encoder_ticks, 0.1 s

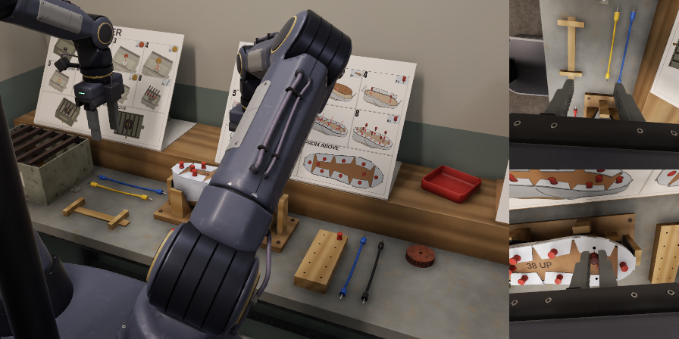R joints -9 52 19 71 -36 71 37, 558 -55 159, 0 0 -100, 1 -100 0, 11. L joints 1 25 -5 91 -20 64 -85, 485 289 200, 0 0 -100, 100 1 0, 54. Torso joints 524. Base. Camera -352 -447 689, 80 35 -49, 40 -91 1
1948,2637,2265,2861,1642,2855,2470,11,2056,2334,1996,3081,1817,2775,1078,54,524,0,0,2048

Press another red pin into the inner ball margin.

1949,2638,2264,2863,1642,2850,2471,0,2056,2334,1996,3082,1817,2775,1077,54,524,0,0,2048
